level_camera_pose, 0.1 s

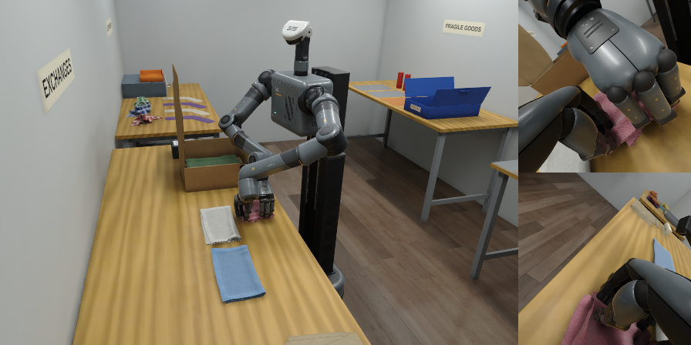R 45 835 1450, -2 100 9, 25 9 -96, 12, tips 16 32 124, 25 61 126, 6 60 125, -13 55 122. L -45 836 1428, -2 99 12, 26 12 -96, 12, tips 17 -30 124, 25 -59 125, 6 -58 125, -13 -56 121. Base. Camera 860, 1 41 91, 100 -1 0
R511709613498600509525509404012t500500500i500500500m500500500r500500500 L489709607498599512526512404012t500500500i500500500m500500500r500500500 B500500500

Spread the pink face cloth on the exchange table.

R511710614498600508525508404000t502504498i500496498m500496500r500496500 L488710608498599510526511404000t500493500i499507500m500506500r501506500
